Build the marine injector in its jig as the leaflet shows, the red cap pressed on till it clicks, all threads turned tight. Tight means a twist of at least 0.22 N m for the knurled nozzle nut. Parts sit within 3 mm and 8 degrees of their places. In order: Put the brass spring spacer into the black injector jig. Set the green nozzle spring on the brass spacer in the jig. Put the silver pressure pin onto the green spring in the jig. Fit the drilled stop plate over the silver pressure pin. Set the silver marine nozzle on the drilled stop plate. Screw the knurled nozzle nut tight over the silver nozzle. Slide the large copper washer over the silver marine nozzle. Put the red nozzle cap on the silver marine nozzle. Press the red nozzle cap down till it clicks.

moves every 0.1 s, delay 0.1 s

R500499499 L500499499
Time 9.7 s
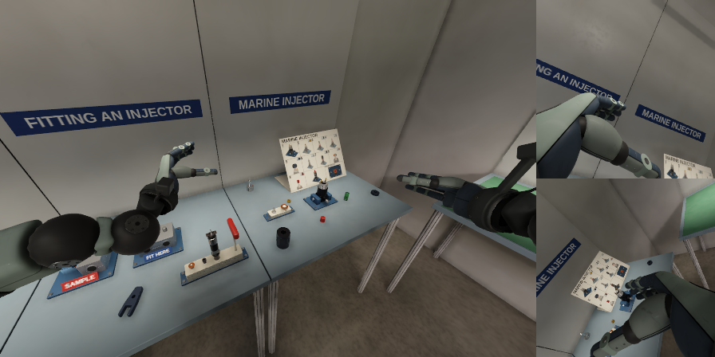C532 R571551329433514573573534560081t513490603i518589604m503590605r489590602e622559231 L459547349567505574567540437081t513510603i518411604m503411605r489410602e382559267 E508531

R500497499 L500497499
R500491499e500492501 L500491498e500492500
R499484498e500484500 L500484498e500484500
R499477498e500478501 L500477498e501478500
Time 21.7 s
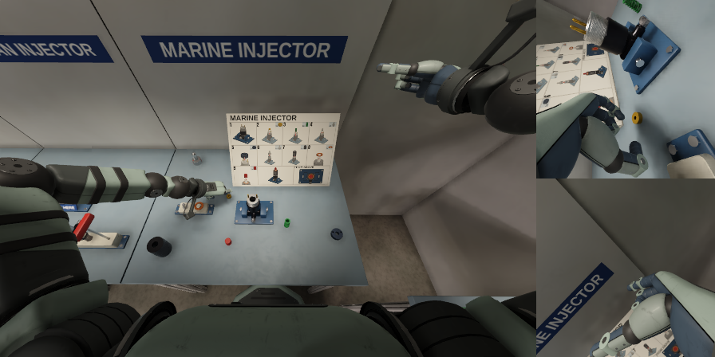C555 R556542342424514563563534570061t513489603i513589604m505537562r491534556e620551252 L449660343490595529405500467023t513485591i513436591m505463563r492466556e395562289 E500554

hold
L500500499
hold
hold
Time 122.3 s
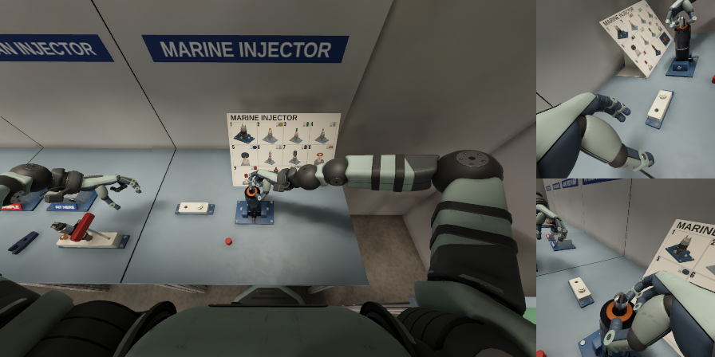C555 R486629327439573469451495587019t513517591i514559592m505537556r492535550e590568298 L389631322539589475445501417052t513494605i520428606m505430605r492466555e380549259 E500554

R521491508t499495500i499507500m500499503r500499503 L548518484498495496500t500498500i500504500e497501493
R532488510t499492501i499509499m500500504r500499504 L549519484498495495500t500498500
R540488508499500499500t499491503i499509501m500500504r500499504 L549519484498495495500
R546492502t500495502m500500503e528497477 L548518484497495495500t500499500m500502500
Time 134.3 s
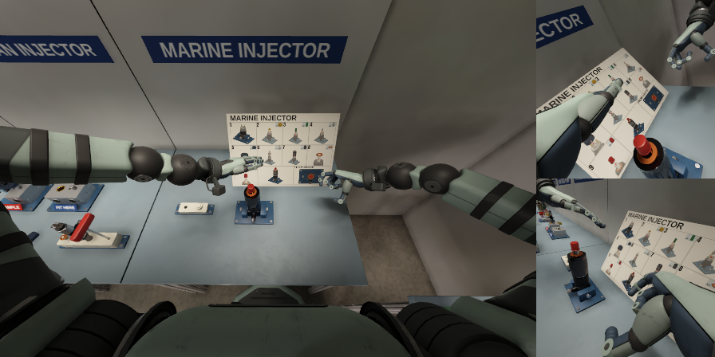C555 R544625323440572466451500587035t513507593i513571593m505537562r492534555e621567260 L484614329543590494450518416009t548421569i517401599m503398603r486396595e402534281 E500554

Lt476536502i498558506m502566461r505570468
Lt476532495i500535498m503530461r503541458
Lt484520495
Li500505499m500501494r501502491
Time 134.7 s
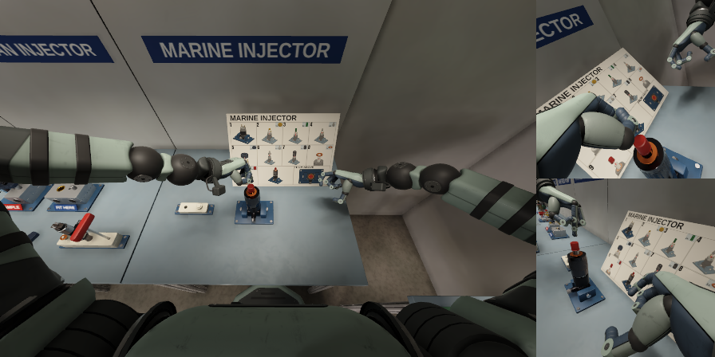C555 R544625323440572466451500587035t513507593i513571593m505537562r492534555e621567260 L484614329543590494450518416000t523458570i514457605m505463564r491467561e402534281 E500554

Lt497503498i500501500m500500498r500500495
L499504499i500502499
L500511500t499501499i500502499
L500515500t497502499r500500499
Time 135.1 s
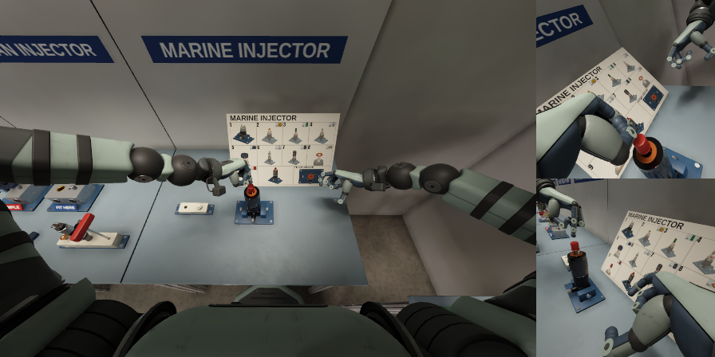C555 R544625323440572466451500587035t513507593i513571593m505537562r492534555e621567260 L484616329543590494450518416000t520461568i514459605m505463563r491466556e402535282 E500554

L499514499
L499512499
L498515497i499497501
L498516497
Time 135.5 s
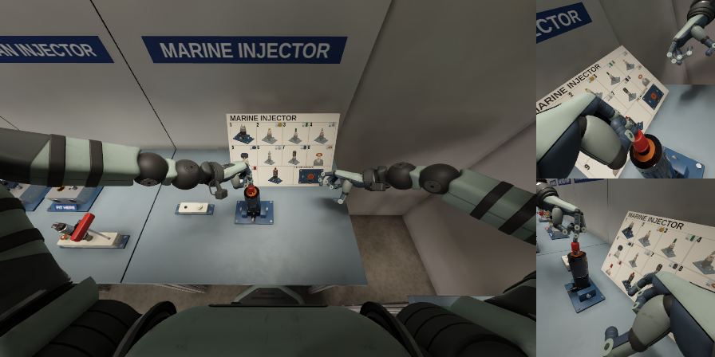C555 R544625323440573466451500587035t513507593i513571593m505537562r492534555e620567261 L484619330544590496450520416000t518463568i515461604m505463563r491467556e402538285 E500554

L498517496
hold
Li499496502
hold
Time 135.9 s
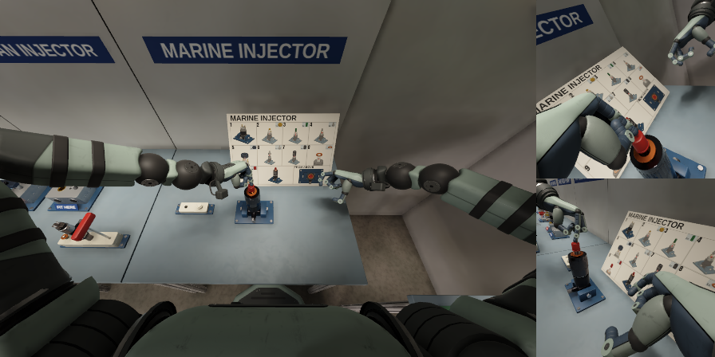C554 R544625323440573466451500587035t513507593i513571593m505537562r492534555e620567262 L485619331544589496450521416000t518463568i515462603m505463563r491467556e402538285 E500554

L497510496i499496501
L497499496
L490489498
L478480502i499494502
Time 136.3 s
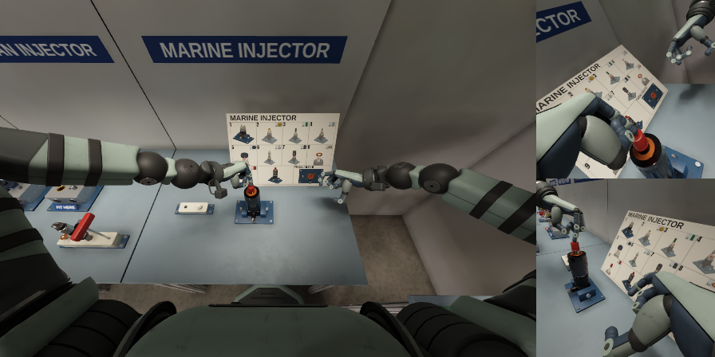C555 R544625323440572466451500587035t513507593i513571593m505537562r492534555e620567260 L483617329543590494450518416000t518463568i514459604m505463563r491467556e401536282 E500554

R498498497500500499500 L465479504i500499501
R498498497 L455485505
L455491506i501504499
L463495506
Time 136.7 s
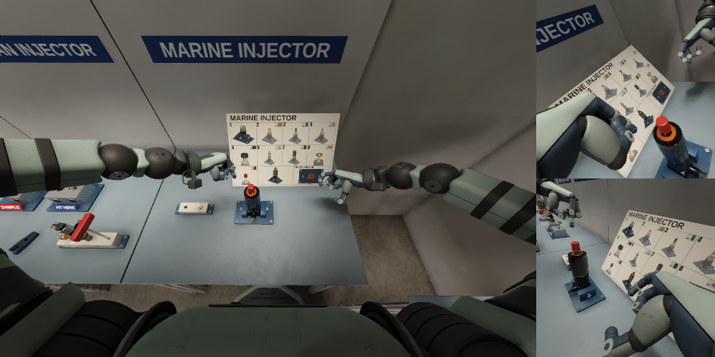C555 R544625323441573466451500587035t513507593i513571593m505537562r492534555e621567261 L465610333543590494450518416000t518463568i515459605m505463563r491467556e392536271 E500554

L476497504
L490498501
hold
hold
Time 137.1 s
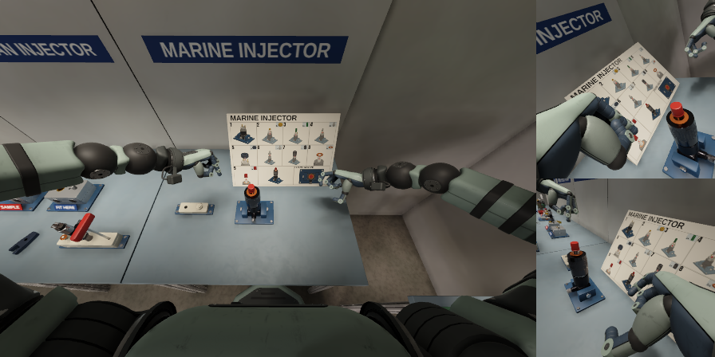C555 R544625323441573466451500587035t513507593i513571593m505537562r492534555e621567260 L460610333543590494450518416000t518463568i515459605m505463563r491467556e389537267 E500554

hold
hold
hold
hold
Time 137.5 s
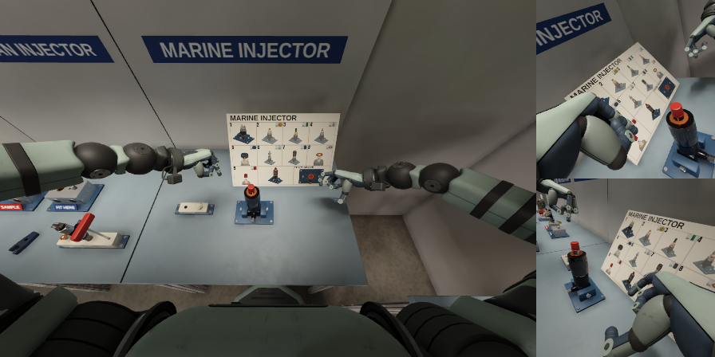C555 R544625323441573466451500587035t513507593i513571593m505537562r492534555e621567260 L460610333543590494450518416000t518463568i515459605m505463563r491467556e389537267 E500554

hold
hold
hold
hold
